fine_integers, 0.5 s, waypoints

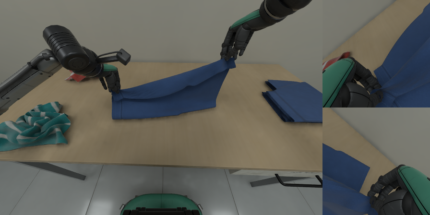R 561 -229 1030, 0 1 -100, 100 5 0, 0, tips 17 48 121, 25 57 126, 4 55 124, -12 50 122, -28 52 109. L 523 177 916, 0 0 -100, -100 -5 0, 0, tips 16 -45 121, 18 -59 126, 4 -56 125, -13 -51 121, -28 -53 109. Base. Head 0 35. Camera 189 0 1196, 66 0 -75, 0 -100 0
56124,-22880,103049,-21622,-22744,-65,0,1694,4830,12051,2458,5730,12595,391,5467,12427,-1218,5004,12206,-2809,5193,10885,52338,17686,91641,-22780,21593,-31,0,1598,-4493,12141,1761,-5910,12582,360,-5591,12468,-1264,-5097,12128,-2800,-5320,10910,0,0,0,1,6120

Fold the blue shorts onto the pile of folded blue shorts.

52574,-24259,103037,-21704,-22656,-30,0,1984,7172,10689,1945,3613,11610,435,4732,12063,-1219,5084,12206,-2801,5189,10886,48899,16339,91591,-22740,21734,65,0,1965,-7088,10673,2020,-3805,11674,463,-4667,12013,-1262,-5166,12118,-2795,-5316,10911,3395,1006,44,-2,6121
